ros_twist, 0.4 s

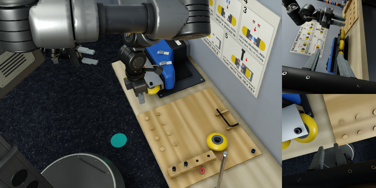R 346 -304 817, 0 0 -100, -67 -75 0, 27. L 409 -39 882, 13 -99 0, 0 0 -100, 46. Camera -185 -747 1605, 52 43 -74, 51 -85 -13

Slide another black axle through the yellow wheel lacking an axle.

right_twist: {linear: {x: -0.172, y: -0.217, z: -0.001}, angular: {x: 0.00, y: -0.01, z: -0.09}}
right_gripper: {position: 0.027}
left_twist: {linear: {x: 0.000, y: 0.000, z: 0.000}, angular: {x: 0.00, y: 0.00, z: 0.00}}
left_gripper: {position: 0.046}
